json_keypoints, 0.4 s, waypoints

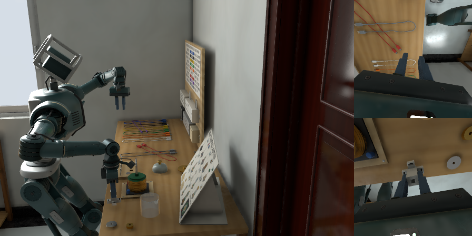R 321 -417 76, 0 0 -100, 7 -100 0, 24. L 340 231 281, 0 0 -100, -97 26 0, 27. Base. Camera 440 -1783 805, 11 95 -29, 99 -12 -1
{"right": {"points": [321.2, -417.6, 195.6, 319.6, -395.4, 75.7, 322.8, -439.2, 75.6]}, "left": {"points": [340.4, 230.6, 401.0, 317.7, 237.1, 281.1, 362.7, 225.0, 281.0]}, "base": [0.0, 0.0, 0.000]}

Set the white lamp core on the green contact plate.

{"right": {"points": [344.6, -383.2, 301.2, 343.0, -364.5, 181.2, 345.1, -402.0, 181.2]}, "left": {"points": [340.4, 230.5, 401.0, 317.7, 237.0, 281.0, 362.8, 224.9, 280.9]}, "base": [-0.2, 0.1, 0.000]}
